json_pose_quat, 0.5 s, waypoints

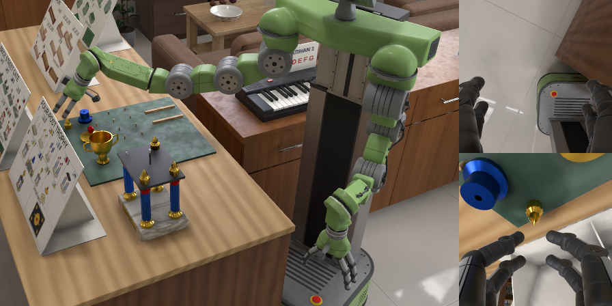R 477 -839 846, 29 -46 -84, 85 53 0, 27, tips 18 -21 146, 18 22 147, -18 22 147, -18 -22 147. L 383 252 696, 0 0 -100, 0 -100 0, 126, tips 18 74 147, 18 -74 147, -18 -74 147, -18 74 147. Base. Camera 1532 731 1956, -65 -49 -58, -63 78 4
{"right": {"position": [0.477, -0.839, 0.846], "rotation": [0.247, 0.466, 0.839, -0.137], "gripper": 0.027, "thumb": [0.018, -0.021, 0.146], "index": [0.018, 0.022, 0.147], "middle": [-0.018, 0.022, 0.147], "ring": [-0.018, -0.022, 0.147]}, "left": {"position": [0.383, 0.252, 0.696], "rotation": [0.000, -1.000, 0.000, 0.001], "gripper": 0.126, "thumb": [0.018, 0.074, 0.147], "index": [0.018, -0.074, 0.147], "middle": [-0.018, -0.074, 0.147], "ring": [-0.018, 0.074, 0.147]}, "base": [0.000, 0.000, 0.000]}

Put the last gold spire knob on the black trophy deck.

{"right": {"position": [0.476, -0.839, 0.807], "rotation": [0.248, 0.466, 0.838, -0.137], "gripper": 0.024, "thumb": [0.018, -0.020, 0.147], "index": [0.018, 0.020, 0.147], "middle": [-0.018, 0.020, 0.147], "ring": [-0.018, -0.020, 0.147]}, "left": {"position": [0.383, 0.251, 0.696]}}
